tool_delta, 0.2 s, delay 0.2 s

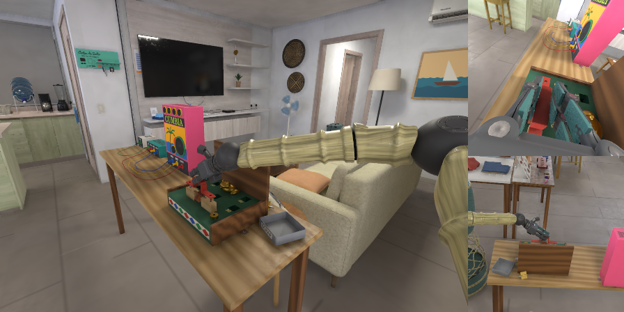R -138 320 753, -54 55 64, 76 1 65, 23. Base. Camera 432, 0 30 95, 100 0 0

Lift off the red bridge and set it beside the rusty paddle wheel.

R501505499500500500492 B500500500
